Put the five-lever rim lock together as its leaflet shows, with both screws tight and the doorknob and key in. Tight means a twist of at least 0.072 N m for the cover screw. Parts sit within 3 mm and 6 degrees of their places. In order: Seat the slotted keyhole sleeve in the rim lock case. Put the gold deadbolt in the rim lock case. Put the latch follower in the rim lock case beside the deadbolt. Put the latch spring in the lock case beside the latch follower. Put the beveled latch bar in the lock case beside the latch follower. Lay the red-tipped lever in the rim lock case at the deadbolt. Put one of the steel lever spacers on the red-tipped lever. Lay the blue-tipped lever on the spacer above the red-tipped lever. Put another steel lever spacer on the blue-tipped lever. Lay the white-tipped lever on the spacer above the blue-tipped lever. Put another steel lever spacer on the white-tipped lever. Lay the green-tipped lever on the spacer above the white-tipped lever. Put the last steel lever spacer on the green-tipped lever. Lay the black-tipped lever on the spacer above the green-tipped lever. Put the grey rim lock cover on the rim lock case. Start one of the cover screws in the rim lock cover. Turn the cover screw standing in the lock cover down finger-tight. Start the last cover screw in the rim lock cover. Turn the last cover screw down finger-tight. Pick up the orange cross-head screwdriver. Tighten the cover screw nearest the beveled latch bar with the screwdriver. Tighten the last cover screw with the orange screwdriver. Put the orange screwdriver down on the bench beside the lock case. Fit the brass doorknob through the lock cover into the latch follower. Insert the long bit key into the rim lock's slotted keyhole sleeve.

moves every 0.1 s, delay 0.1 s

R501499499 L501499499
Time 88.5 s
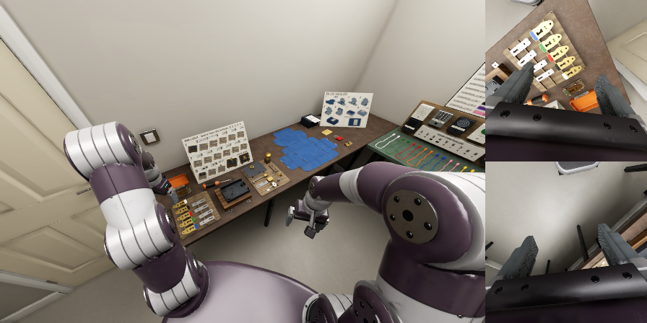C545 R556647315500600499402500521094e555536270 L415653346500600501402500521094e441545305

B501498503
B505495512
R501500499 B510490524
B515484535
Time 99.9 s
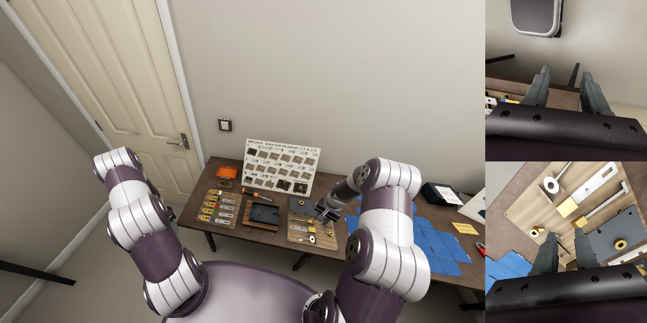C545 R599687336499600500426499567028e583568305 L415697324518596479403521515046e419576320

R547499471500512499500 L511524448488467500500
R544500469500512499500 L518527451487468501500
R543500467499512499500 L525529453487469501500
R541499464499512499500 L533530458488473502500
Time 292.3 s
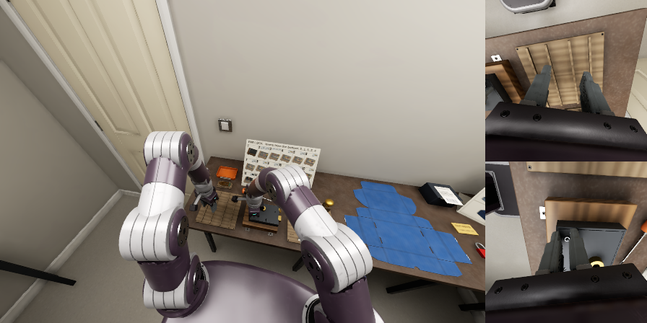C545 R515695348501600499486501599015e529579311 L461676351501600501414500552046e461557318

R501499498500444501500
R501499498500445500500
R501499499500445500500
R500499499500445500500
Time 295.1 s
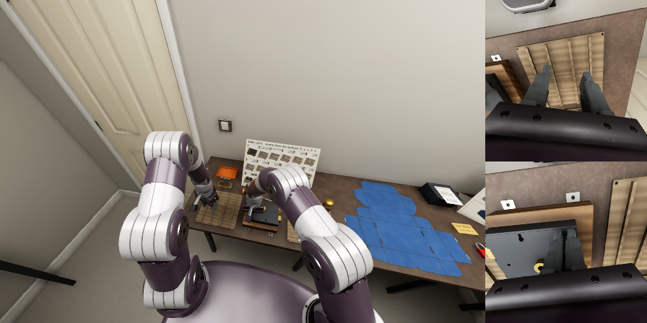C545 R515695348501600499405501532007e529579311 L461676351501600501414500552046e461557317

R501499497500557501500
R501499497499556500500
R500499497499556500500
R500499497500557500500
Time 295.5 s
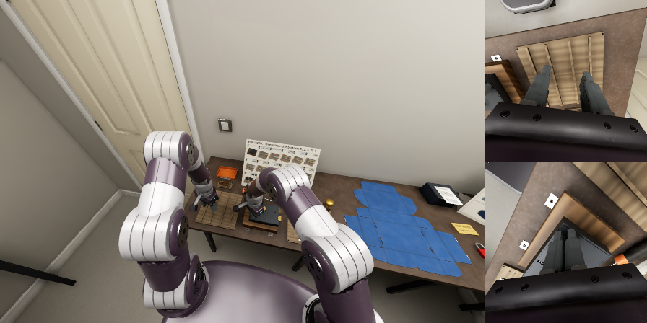C545 R515695348500600499460501592007e529579311 L461676351501600501414500552046e461557317

R500499497500556500500
R500499497500557500500
R500499497500557500500
R500499497500556500500
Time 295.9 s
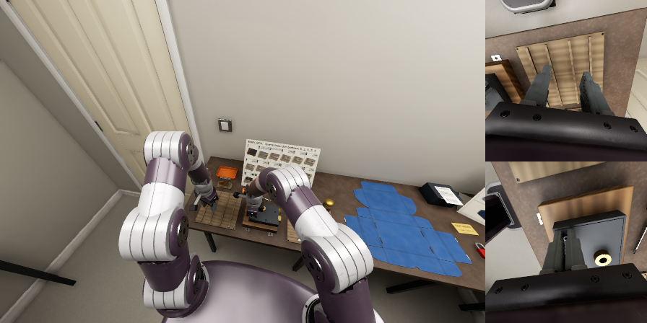C545 R514695348500600499541500591007e529579311 L461676351501600501414500552046e461557317

R500499497500544500500
R501499497500522500500
R501499497500507500500
hold
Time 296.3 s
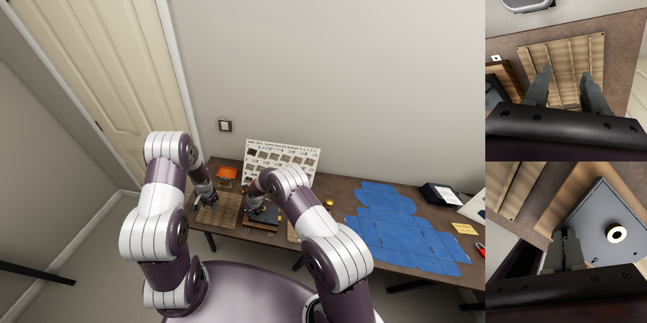C545 R514695348500600500579500561007e529579311 L461676351501600501414500552046e461557317

hold
R500499497500500500515
R500499497500500500508
hold
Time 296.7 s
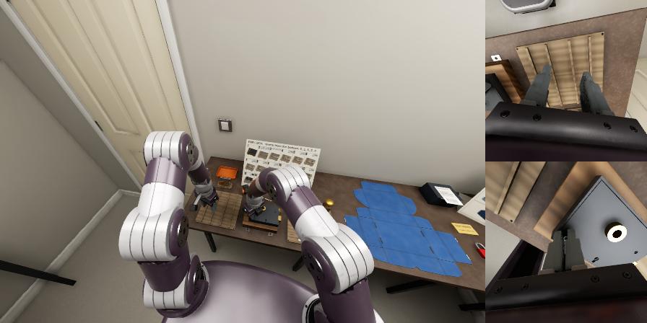C545 R514695347501600500580500560021e528579310 L461676351501600501414500552046e461557317

R501499499
R501500500499488500500
R501500500499466500500
R501499499500451500500
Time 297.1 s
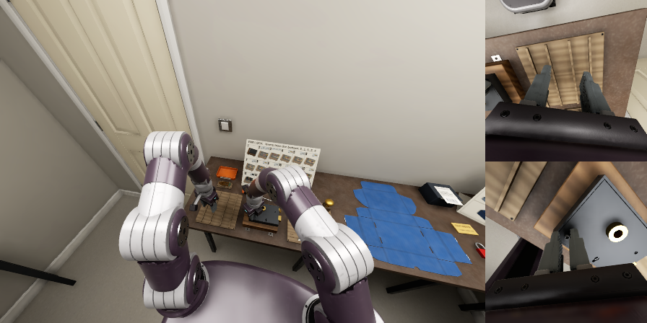C545 R514695348501600499571500571015e529579311 L461676351501600501414500552046e461557318

R501499498500445501500
R501499498500445501500
R501499499500445500500
R501499499500444500500
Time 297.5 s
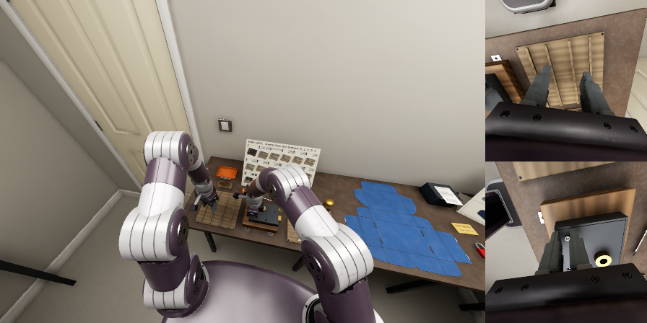C545 R515695348500600499498501600015e529579311 L461676351501600501414500552046e461557318

R500499499500444500500
R501499499500445500500
R501499499500445500500
R501499498499444500500
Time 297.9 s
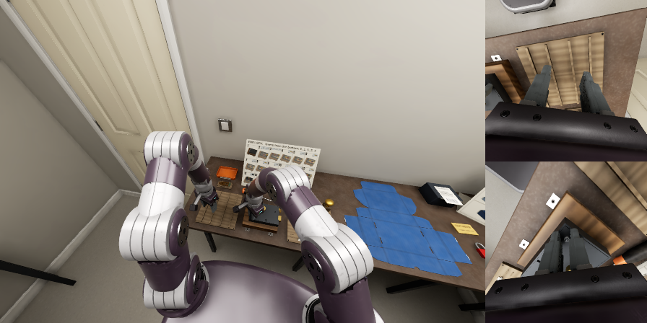C545 R515695348501600499424501565015e529579311 L461676351501600501414500552046e461557318

R501499498499445500500
R501499499500444501500
R501500499500444501500e499498504 Le500500500
R500500499500445500500
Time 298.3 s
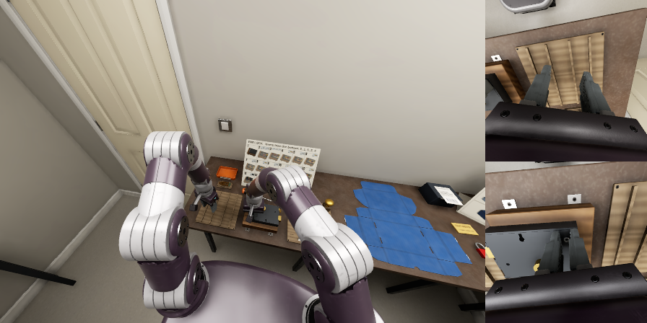C545 R515695348500600499401500488015e529579312 L461676351501600501414500552046e461558317

R500499499500445500500
R501499499500445500500
R501499499500445500500
R501499499500446500500
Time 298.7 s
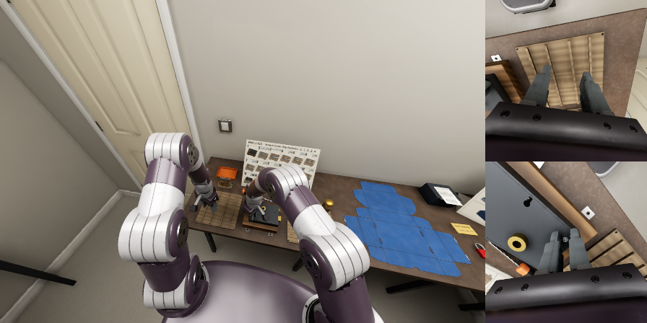C545 R515696347501600499442499419015e528580312 L461677351501600501414500552046e461558317

R501499499500445500500
R501499499500456500485
R500499499500479500500
R501499497500495500500
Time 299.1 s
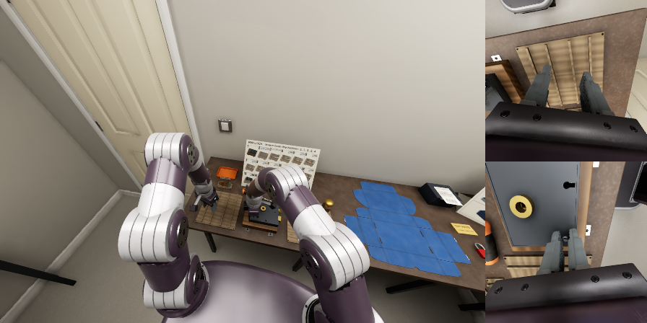C545 R515696348501600499504499400008e528580312 L461677351501600501414500552046e461558317

hold
R501499497500513500500
R501499497500535500500
R501499497500550500500
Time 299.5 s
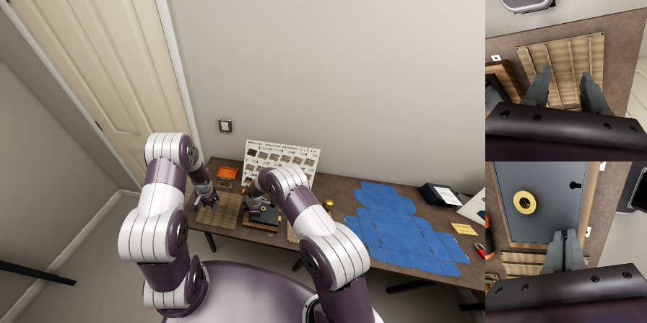C545 R515696348501600499495499400007e528579311 L461677351501600501414500552046e461558317

R501499497500556500500
R501499497500556500500
R501499497500557500500
R501499497500556501500
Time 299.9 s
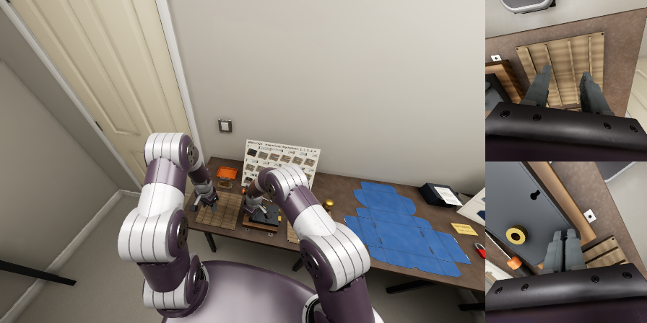C545 R515696348501600499424501435007e528579311 L461677351501600501414500552046e461558317

R501499497500557501500
R501499497499558500500
R501499497499557500500
R501499497500557500500
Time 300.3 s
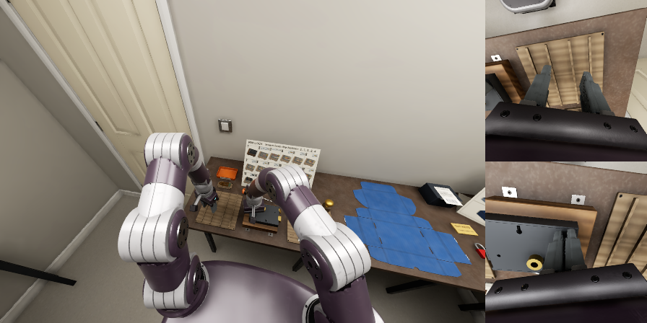C545 R515696348501600499401501513007e528579311 L461677351501600501414500552046e461558317

R501499497500556500500
R501499497500556500500
R501499497500557500500
R501499497500557500500
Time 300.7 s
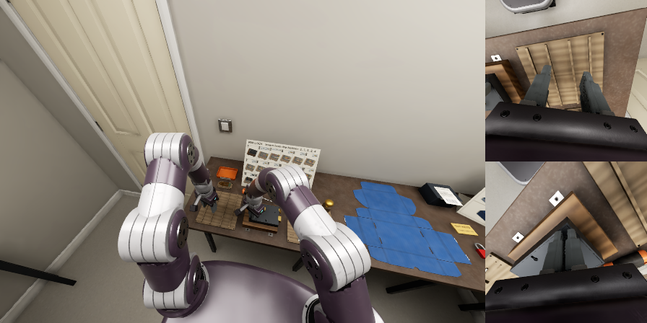C545 R515696348501600499442501582007e528579311 L461677351501600501414500552046e461558317

R501499497500556500500
R501499497500557500500
R501499497500556500500
R501499497500557500500
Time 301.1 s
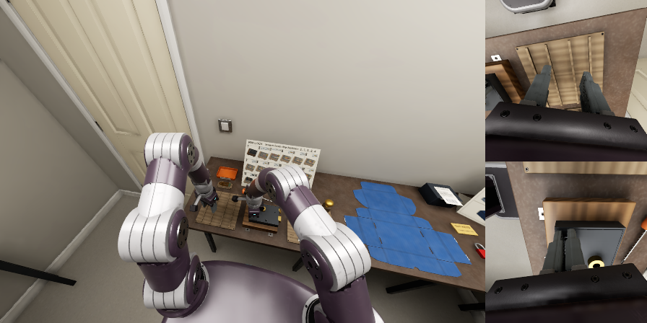C545 R514696348501600500521500598007e528579311 L461677351501600501414500552046e461558317

R501499497500557500500
R501499497500545500500
R501499497500522500500
hold
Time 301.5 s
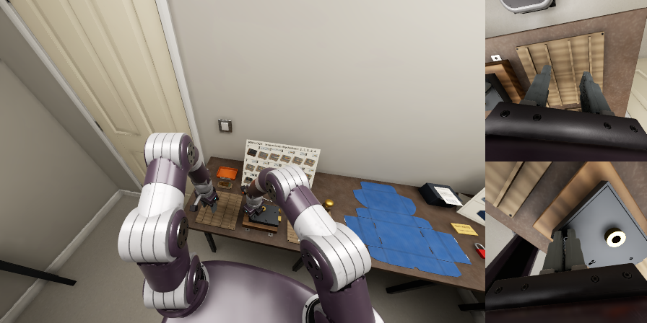C545 R514696348500600500579500562007e528579311 L461677351501600501414500552046e461558317

R501499497499502500500
hold
hold
R501499497500501500514
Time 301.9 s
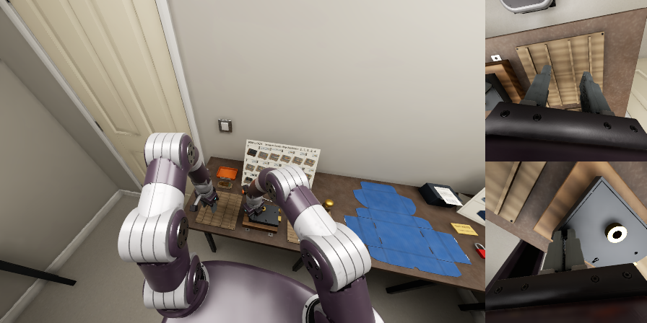C545 R514696348500600499580500560007e528580311 L461677351501600501414500552046e461558317

R501499497500501500508
hold
hold
R501499499500488500500
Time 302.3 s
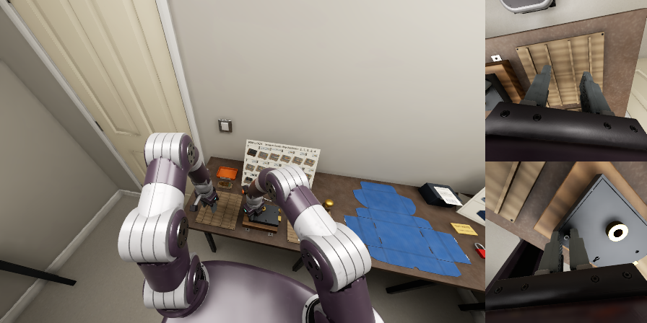C545 R515696348501600499580500560015e528579312 L461677351501600501414500552046e461558318

R501499499500465500500
R500499499500450500500
R500499499500445501500
R501499499500444501500
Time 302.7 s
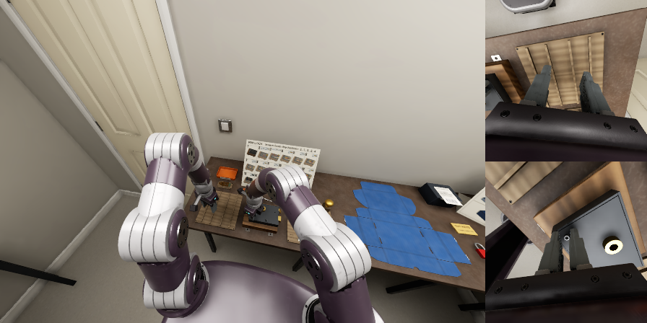C545 R514696347501600499538500593015e528579312 L461677351501600501414500552046e461558317

R501499499500445500500
R501499499500445500500
R501499498500445500500
R501499498500445500500
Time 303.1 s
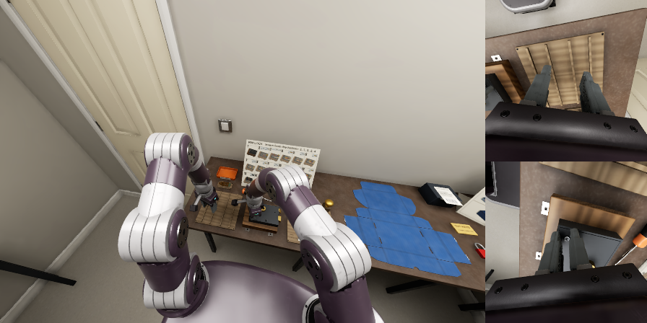C545 R515696348500600499458501591015e529579312 L461677351501600501414500552046e461558317

R501499499500444500500
R501499499500444500500
R501500499500445500500
R500500499500445500500
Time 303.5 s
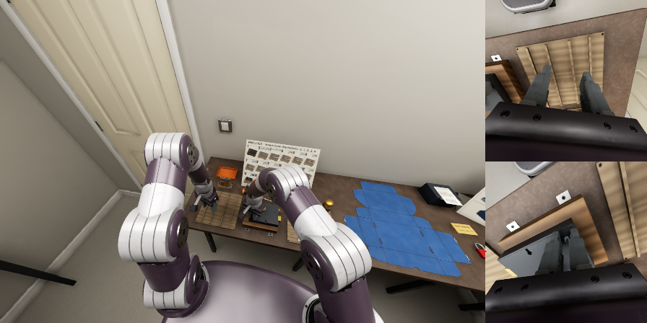C545 R515696347501600499404501528015e529580312 L461677351501600501414500552046e461558317

R500499499500445500500
R501499499500445500500
R501499498500445500500
R501499498500445500500
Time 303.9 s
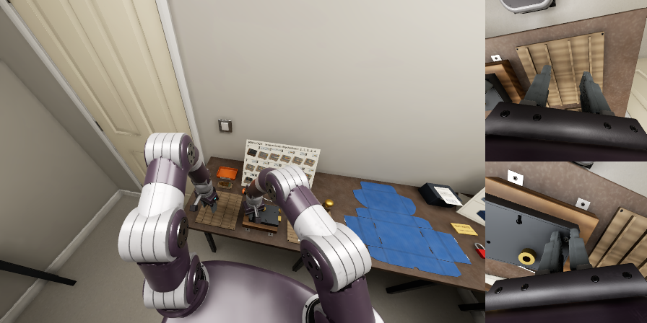C545 R515696348501600499414500449015e528580312 L461677351501600501414500552046e461558317

R501499499500445500500
R501499499500445500500
R501499499500445500500
R501499499500457500485
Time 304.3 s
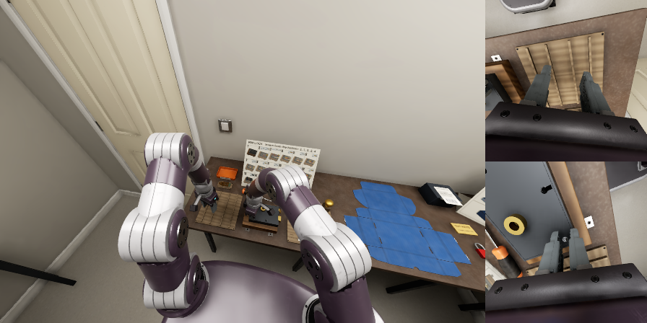C545 R515696347501600499479499402015e528580311 L461677351501600501414500552046e461558317

R500499499500479500500
hold
hold
R501499497500513500500
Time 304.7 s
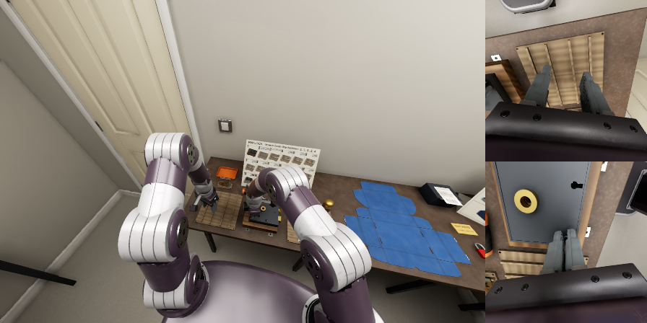C545 R514696348501600499509499400007e528580311 L461677351501600501414500552046e461558317

R501499497500535500500
R501499497500551500500
R501499497500556500500
R501499497500556500500
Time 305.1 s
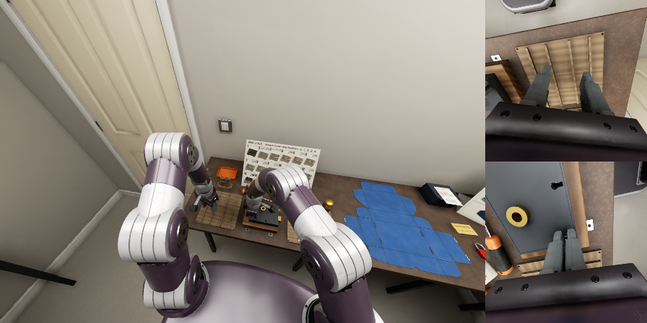C545 R515696348501600500457500410007e528579311 L461677351501600501414500552046e461558317

R501499497499557500500
R501499497499557500500
R501499497500556500500
R501499497500557500500
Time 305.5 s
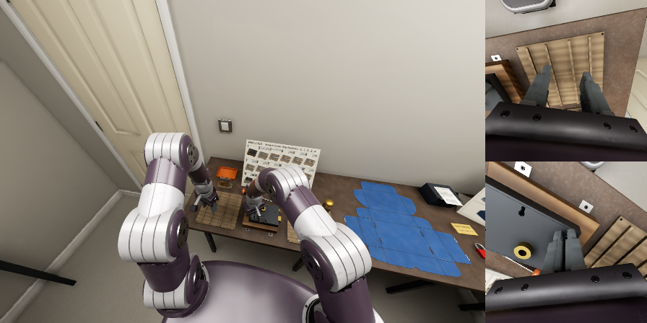C545 R515696348501600499404501471007e528580311 L461677351501600501414500552046e461558317

R501499497500557500500
R501499497500557500500
R501499497500557500500
R501499497500556501500
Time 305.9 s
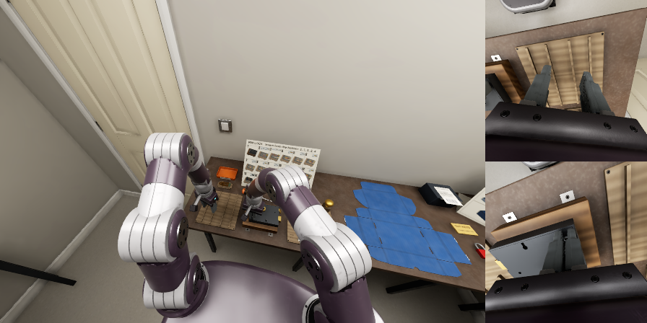C545 R515696348501600499414501551007e528580311 L461677351501600501414500552046e461558317

R501499497500557501500
R501499497500557500500
R501499497499556500500
R501499497499557500500
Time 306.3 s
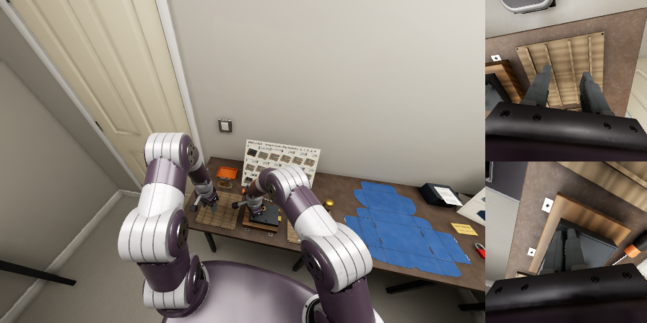C545 R514696348500600500480500598007e529580311 L461677351501600501414500552046e461558317

R501499497500557500500
R501499497500557500500
R501499497500557500500
R501499497499544500500
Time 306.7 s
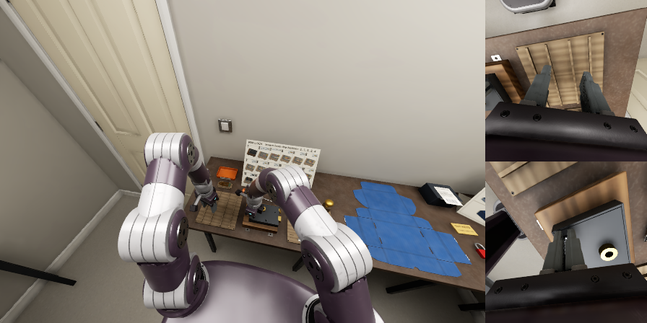C545 R514696348500600500559500581007e529579311 L461677351501600501414500552046e461558317

R501499497499522500500
hold
hold
R501499497500501499514
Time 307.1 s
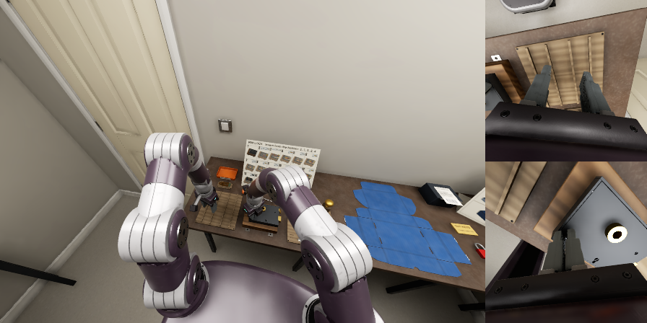C545 R514696348500600500580500560007e529580311 L461677351501600501414500552046e461558317

R501499497500501499508
hold
hold
R501499499500496501500
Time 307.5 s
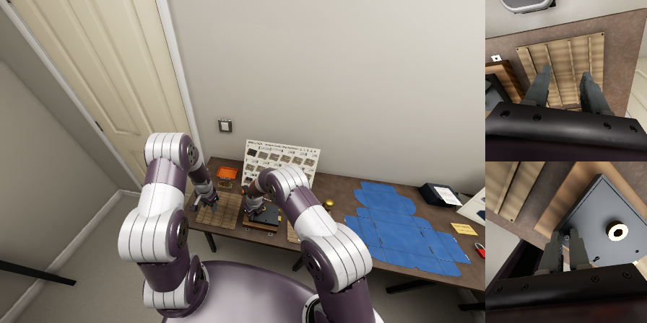C545 R515696348501600500580500560015e528580311 L461677351501600501414500552046e461558318

R501499499500477501500
R501499499500457500500
R501499499500446500500
R500499499500445500500
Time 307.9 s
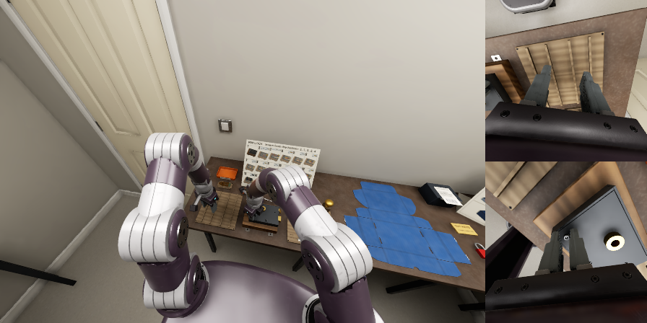C545 R515696348500600499547500588015e529580311 L461677351501600501414500552046e461558317

R500499499500445500500
R501499499500444500500
R501499499500444500500
R501499498500445500500
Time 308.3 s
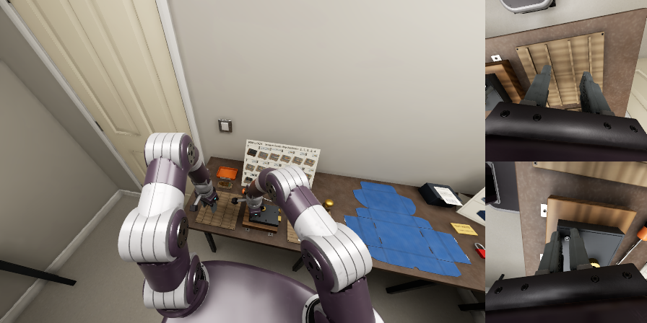C545 R515696348500600499476501597015e529580311 L461677351501600501414500552046e461558317

R500499498499445500500
R501499499499445500500
R501500499500445501500
R501499499500445501500
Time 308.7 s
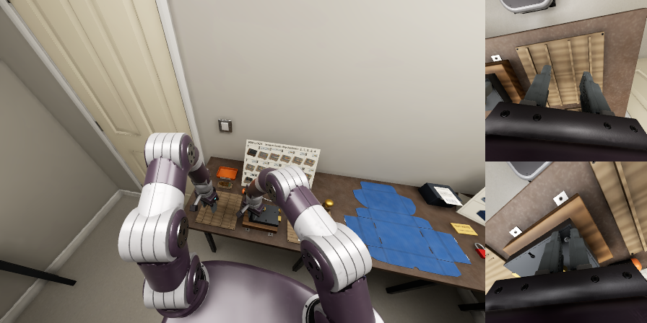C545 R515696348501600499408501539015e529580311 L461677351501600501414500552046e461558318

R501499499500445500500
R501499499500444500500
R500499499500444500500
R500499499500445500500
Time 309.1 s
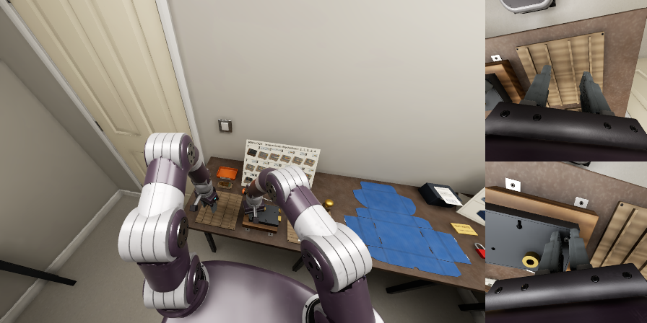C545 R515696348501600499409500458015e529580311 L461677351501600501414500552046e461558317

R501499499500444500500
R501499498500445500500
R501499498500445500500
R501499499500448500485
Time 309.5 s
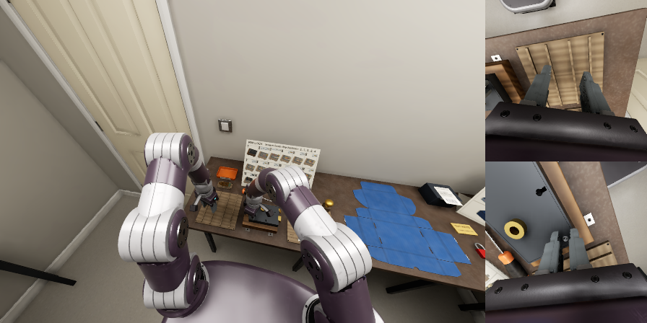C545 R514696347501600499469499405015e528580311 L461677351501600501414500552046e461558317

R501499499500467500500
hold
hold
R501499497500504500500
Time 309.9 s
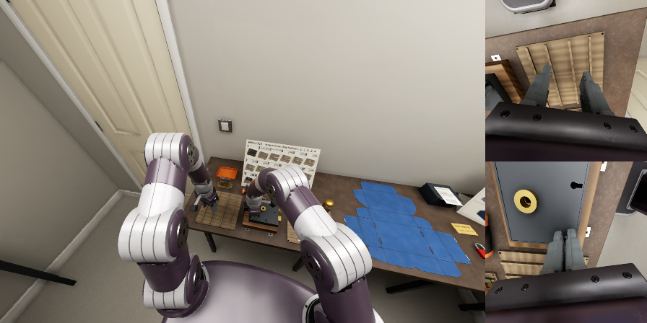C545 R514696348501600499509499400007e528580311 L461677351501600501414500552046e461558317

R501499497500523500500
R501499497500544500500
R501499497500555500500
R501499497500557500500
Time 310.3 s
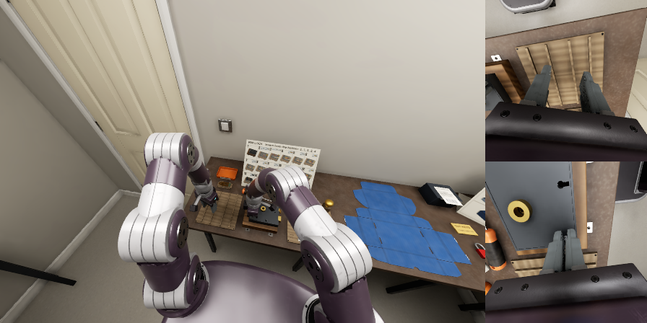C545 R515696348501600500467500406007e528580311 L461677351501600501414500552046e461558317

R501499497500557500500
R501499497500557501500
R501499497500556501500
R501499497499556500500
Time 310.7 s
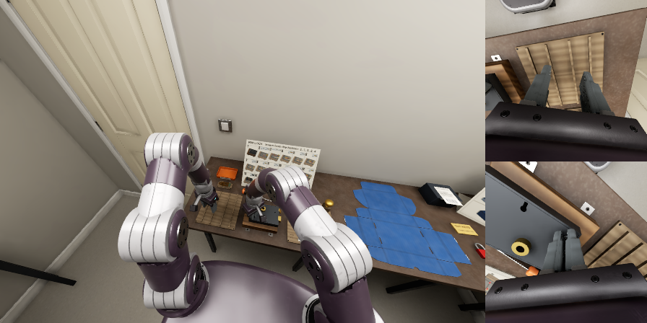C545 R515696348501600500408500461007e529580311 L461677351501600501414500552046e461558317

R501499497499557500500
R501499497500557500500
R501499497500557500500
R501499497500556500500
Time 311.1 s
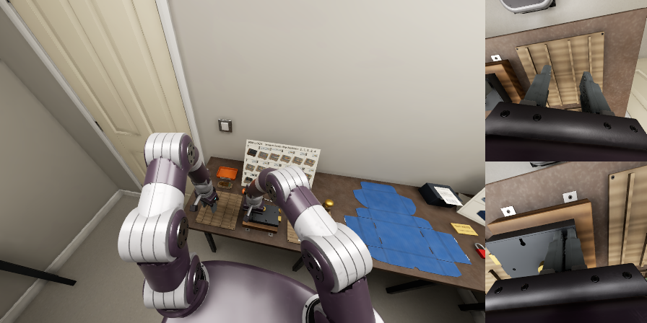C545 R515696348501600499405501533007e529580311 L461677351501600501414500552046e461558317

R501499497500557500500
R501499497500557500500
R501499497500556501500
R501499497500557501500
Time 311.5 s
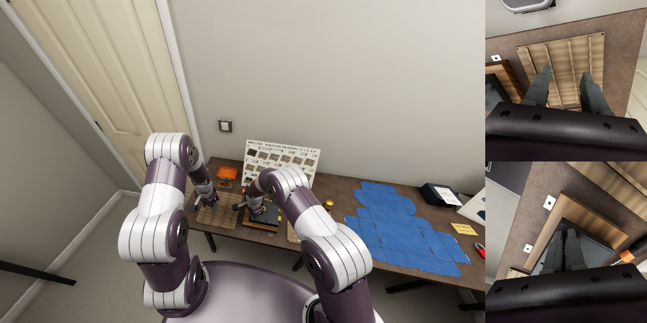C545 R515696348501600499460501592007e529580311 L461677351501600501414500552046e461558317

R501499497500557500500
R501499497499556499500
R501499497499557500500
R501499497500554500500
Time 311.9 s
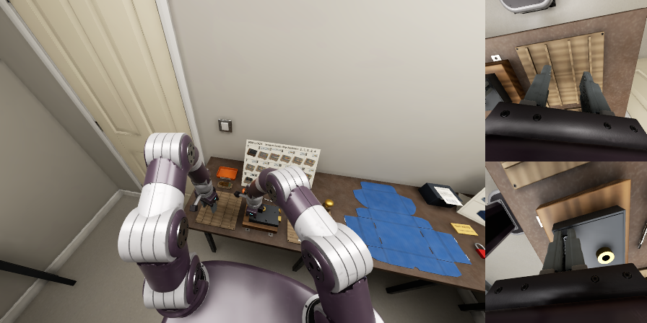C545 R515696348500600499550501587007e529580311 L461677351501600501414500552046e461558317

R501499497500534500500
R501499497500513500500
hold
hold
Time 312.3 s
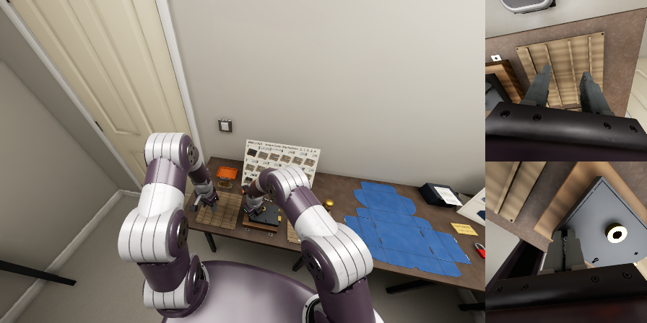C545 R515696348500600500580500560007e529580311 L461677351501600501414500552046e461558317

R501499497500501500514
R501499497500501500508
hold
hold
